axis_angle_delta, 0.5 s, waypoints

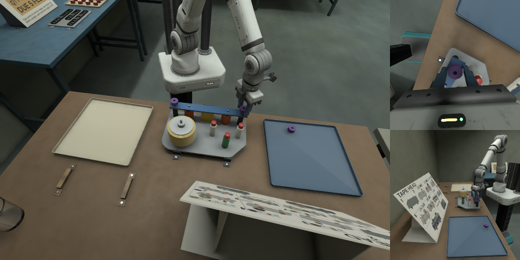R 484 158 129, 0 0 -100, 99 17 0, 40. Base. Camera 980 -186 721, -59 16 -79, 24 97 2

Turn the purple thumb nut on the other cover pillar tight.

position: 0.0 0.0 0.0; rotation: 0.00 -0.01 1.00 63.9
base: 0.0 0.0 0.0
